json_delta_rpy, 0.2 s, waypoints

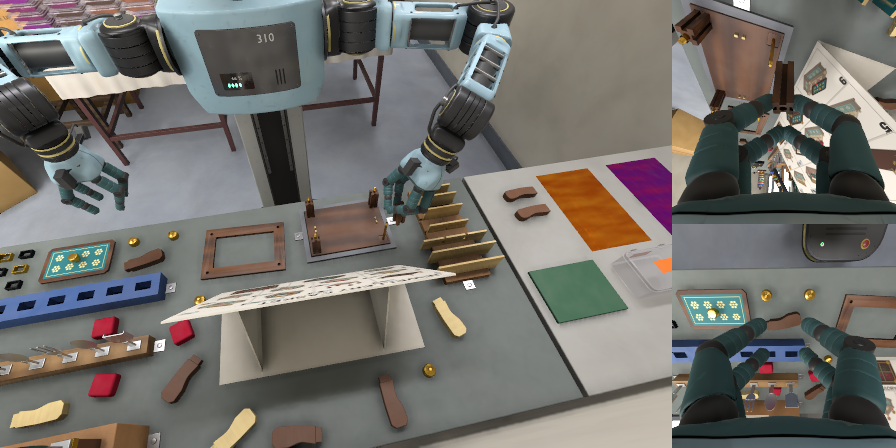R 313 -339 181, 0 0 -100, 0 100 0, 33, tips 19 -25 131, 19 25 131, -19 25 131, -19 -25 131. L 434 248 169, 10 -42 -90, 96 27 -2, 12, tips 19 13 130, 19 -15 130, -19 -5 127, -19 5 127. Base. Camera 809 54 691, -56 10 -82, 18 98 -1

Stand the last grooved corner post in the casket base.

{"right": {"position": {"x": -0.2, "y": 0.1, "z": -0.2}, "rotation": {"roll": 0.0, "pitch": -0.5, "yaw": 0.0}, "thumb": {"thumb_x": 0.0, "thumb_y": -0.3, "thumb_z": 0.3}, "index": {"index_x": 0.0, "index_y": 0.5, "index_z": -0.4}, "middle": {"middle_x": 0.0, "middle_y": -0.7, "middle_z": -0.6}, "ring": {"ring_x": 0.0, "ring_y": 1.2, "ring_z": 0.2}}, "left": {"position": {"x": -18.4, "y": -16.9, "z": -5.0}, "rotation": {"roll": -2.5, "pitch": -0.2, "yaw": -14.0}, "grip": 0.00, "thumb": {"thumb_x": 0.0, "thumb_y": -27.5, "thumb_z": -15.6}, "index": {"index_x": 0.0, "index_y": 40.0, "index_z": -29.0}, "middle": {"middle_x": 0.0, "middle_y": 28.4, "middle_z": -21.8}, "ring": {"ring_x": 0.0, "ring_y": -28.7, "ring_z": -22.8}}, "base": {"forward": 0.2, "left": -0.4, "turn_left": 0.0}}
